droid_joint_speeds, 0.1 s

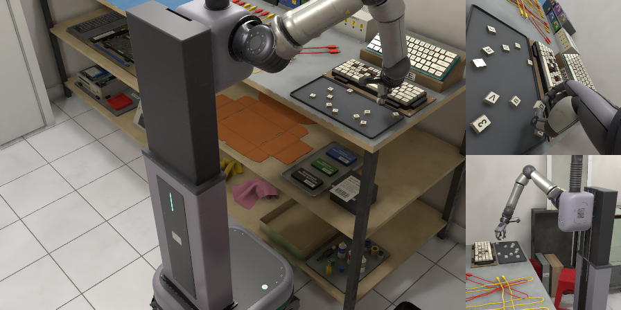R joints 142 35 -15 113 -115 23 40, 436 -262 48, 0 1 -100, 75 67 0, 6, tips 14 26 90, 15 50 91, 5 38 53, -8 36 47. Torso joints 800. Base. Camera -784 -1043 976, 50 60 -62, 75 -66 -4

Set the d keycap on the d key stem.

[0.13, 0.51, 0.38, 0.17, 0.60, -0.84, -0.43, 1.00, 0.000, 0.000, 0.000, 0.000, 0.000, 0.000, 0.000, 0.000, 0.000, 0.000, 0.000, 0.000, 0.000, 0.000, 0.000, 0.00]
